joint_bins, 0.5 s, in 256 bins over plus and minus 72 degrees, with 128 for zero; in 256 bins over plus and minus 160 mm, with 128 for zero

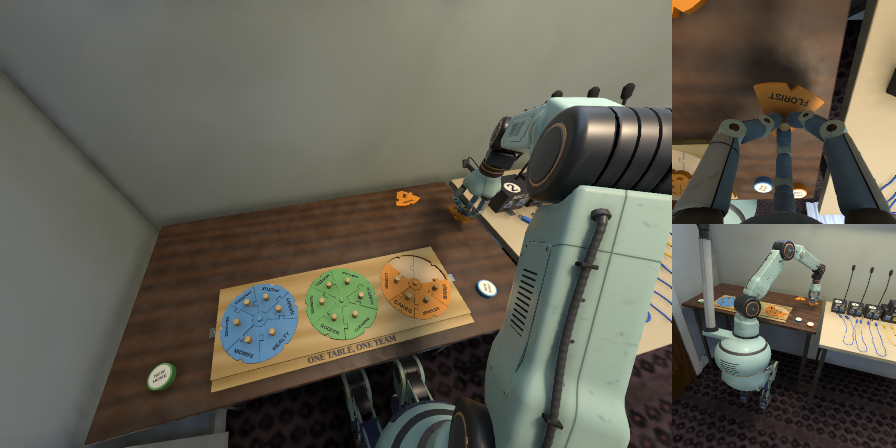R joints 35 29 79 8 62 83, 462 -322 851, 1 0 -100, -52 -85 0, 7, tips 0 -11 146, 11 6 147, -9 5 146. Torso joints 121. Base. Head -13 50. Camera 65 193 1367, 63 -14 -76, -22 -98 0

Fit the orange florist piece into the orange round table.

120 108 158 127 117 126 0 128 128 128 128 128 128 128 128 128 128 128 128 128 128 128
